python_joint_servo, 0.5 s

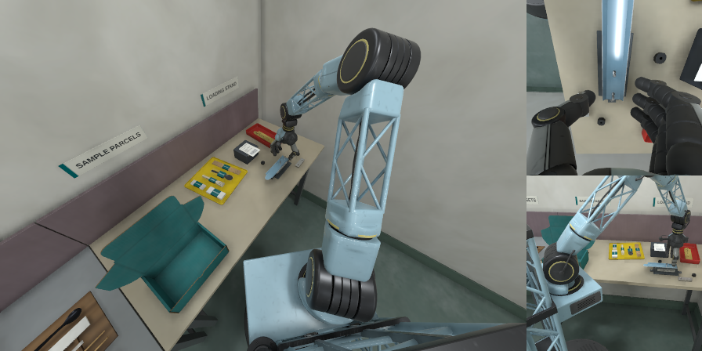R joints 21 39 22 100 -18 43 -35, 747 -47 103, 3 2 -100, 71 71 3, 65, tips 0 -45 176, 30 43 178, 0 43 178, -30 43 178. Torso joints 472. Camera 16 191 819, 63 -10 -77, -15 -99 0
arm.servo_j([0.359, 0.678, 0.385, 1.743, -0.318, 0.755, -0.610])
arm.gripper.move(0.065)
arm.move_thumb(0.000, -0.045, 0.176)
arm.move_index(0.030, 0.043, 0.178)
arm.move_middle(0.000, 0.043, 0.178)
arm.move_ring(-0.030, 0.043, 0.178)
torso.move(0.472)

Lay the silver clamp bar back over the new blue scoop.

arm.servo_j([0.360, 0.678, 0.386, 1.738, -0.316, 0.763, -0.611])
arm.gripper.move(0.075)
arm.move_thumb(0.000, -0.053, 0.178)
arm.move_index(0.030, 0.055, 0.180)
arm.move_middle(0.000, 0.050, 0.179)
arm.move_ring(-0.030, 0.056, 0.180)
